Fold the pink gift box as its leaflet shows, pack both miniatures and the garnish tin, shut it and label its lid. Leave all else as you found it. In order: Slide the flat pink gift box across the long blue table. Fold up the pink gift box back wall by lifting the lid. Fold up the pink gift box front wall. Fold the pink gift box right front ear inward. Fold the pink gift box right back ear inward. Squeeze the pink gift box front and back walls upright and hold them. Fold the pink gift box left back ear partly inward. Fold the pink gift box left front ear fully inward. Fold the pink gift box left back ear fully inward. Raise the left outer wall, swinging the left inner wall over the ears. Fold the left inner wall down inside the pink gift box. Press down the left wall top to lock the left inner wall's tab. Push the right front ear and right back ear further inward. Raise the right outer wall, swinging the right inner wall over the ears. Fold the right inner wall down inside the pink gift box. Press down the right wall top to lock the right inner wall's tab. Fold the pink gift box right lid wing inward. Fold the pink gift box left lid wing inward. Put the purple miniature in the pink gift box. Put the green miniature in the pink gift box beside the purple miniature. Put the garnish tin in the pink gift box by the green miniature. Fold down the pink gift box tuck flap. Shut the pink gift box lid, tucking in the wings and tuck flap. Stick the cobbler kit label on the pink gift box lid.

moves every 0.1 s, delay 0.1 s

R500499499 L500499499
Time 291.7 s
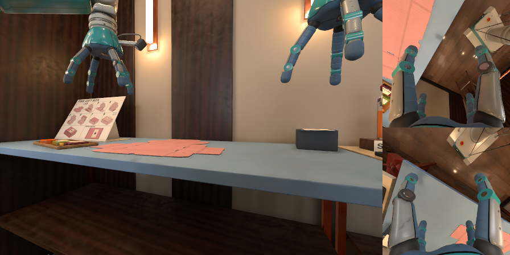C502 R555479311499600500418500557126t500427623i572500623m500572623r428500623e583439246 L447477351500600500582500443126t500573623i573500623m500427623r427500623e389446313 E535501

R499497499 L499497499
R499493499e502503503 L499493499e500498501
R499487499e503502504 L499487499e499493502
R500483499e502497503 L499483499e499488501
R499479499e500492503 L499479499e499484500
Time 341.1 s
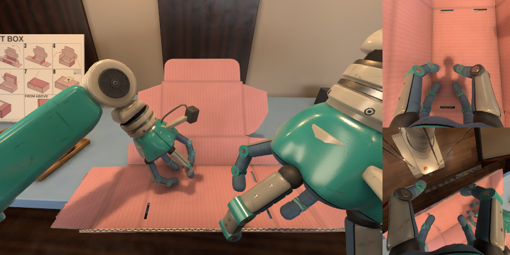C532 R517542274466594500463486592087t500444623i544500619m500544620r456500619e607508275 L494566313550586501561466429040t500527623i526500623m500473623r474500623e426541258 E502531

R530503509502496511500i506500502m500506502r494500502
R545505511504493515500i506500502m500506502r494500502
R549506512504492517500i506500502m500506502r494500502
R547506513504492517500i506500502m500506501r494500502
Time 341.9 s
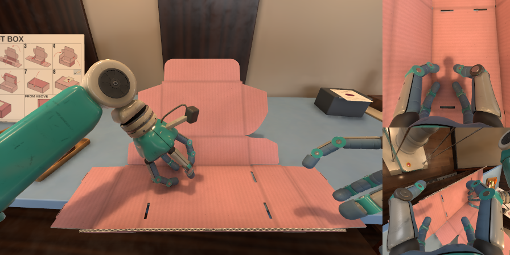C532 R551547285426567500461458582098t500444623i556500623m500556623r444500623e641495236 L494566313550586501561466428040t500527623i526500623m500473623r474500623e426541258 E502531

R502527513504497513500 Lm500476502
R486528507502498506500
R474513507
R473497514 Lm500477503
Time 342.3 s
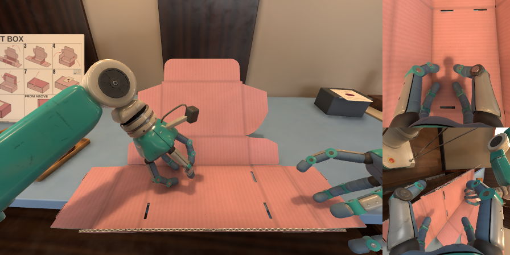C532 R549556288418557500465450579099t500444623i556500623m500556623r444500623e638505234 L494566313550586501561466428041t500527623i526500623m500472623r474500623e426541258 E502531

R480487524
R483484529
R479484528 Lm500478503
R472488522t500503500
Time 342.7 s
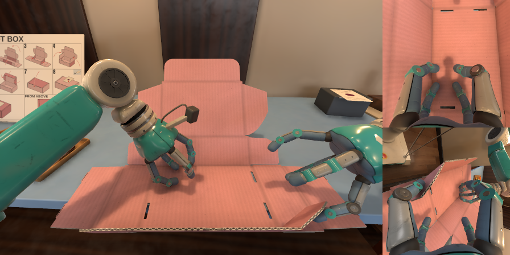C532 R539550299418557500465450579101t500442623i556500623m500556623r444500623e631508247 L494566313550587501561466428042t500527623i526500623m500472623r473500623e426541258 E502531

R466492514t500505500 Lm500479503
R465497505t500506499
R469501497t500507499e487505514 Lm500479504
R486502495t500505500
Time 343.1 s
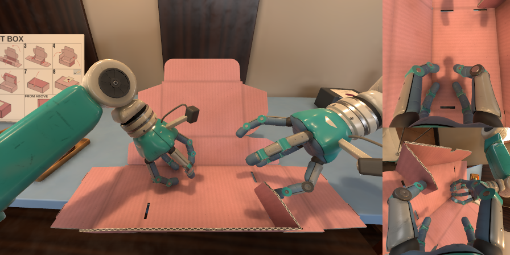C532 R526549303418558500465450579097t500446623i556500623m500556623r444500623e625511255 L494566313550586501561466428042t500527623i526500623m500472623r473500623e426541258 E502531

R515499500t500500501 Lm500480504
R537497503t500495502
R546497502t500489501
R547498503t500494500 Lr468500503
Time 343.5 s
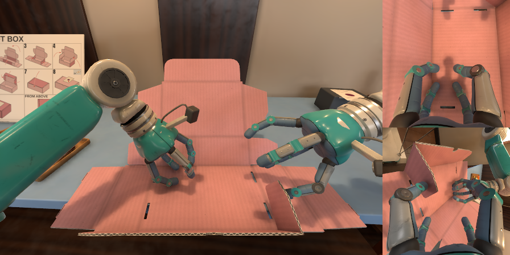C532 R534549302418557500465450579097t500446624i556500623m500556623r444500623e627509253 L494566313550586501561466429041t500527623i526500623m500472623r473500623e426541258 E502531

R548499506501500500500t500499499 Lm500481504
R540503516503498500500t500503499
R524510533505496500500
R506516544506495500500
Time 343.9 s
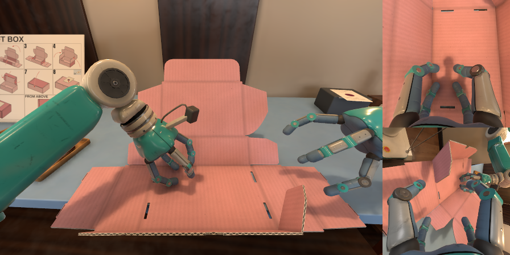C532 R552550307418557500463447577100t500443623i556500623m500556623r444500623e633506245 L494566313550587502561466429041t500527623i526500623m500472623r473500623e426541258 E502531

R493522541506496500500
R483519527504498500500e476511524 Lm500482503
R474506509
R473492493
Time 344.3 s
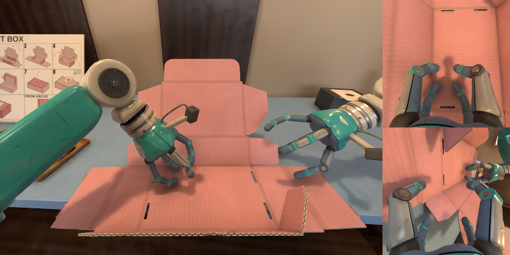C532 R548557321418557500460442571099t500444623i556500623m500556623r444500623e623512256 L494566313550587501561466429041t500527623i526500623m500472623r473500623e426541258 E502531

R480482480
R484478476 Lm500483503
R479478477r502500500
R472483482500499500500r505500500
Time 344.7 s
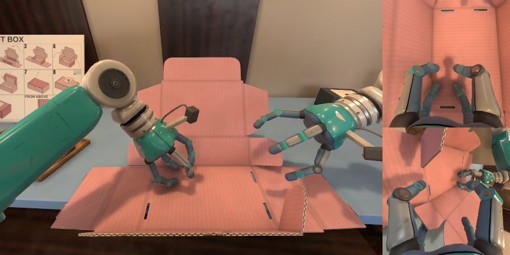C532 R539550313418557501460442571099t500444623i556500623m500556623r441500623e625510255 L494566313550587501561466429041t500527623i526500623m500472623r473500623e426541258 E502531

R466489490r508500501
R465496498r510500501 Lm500484503
R469502503r510500501 Lr469500502
R486503505r507500501 Lr469500503
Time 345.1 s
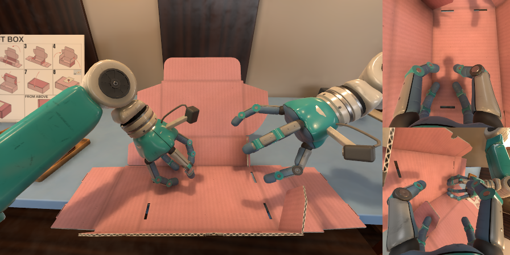C532 R525547309418557500459442571099t500444623i556500623m500556623r447500623e622510259 L494566313550586501561466429041t500527623i526500623m500472623r473500623e426541258 E502531

R514500501r501500501
R534497498498502501500r493500500 Lm500485503
R539497496494504502500r485500498e522490480
R537498497488507503500r490500498
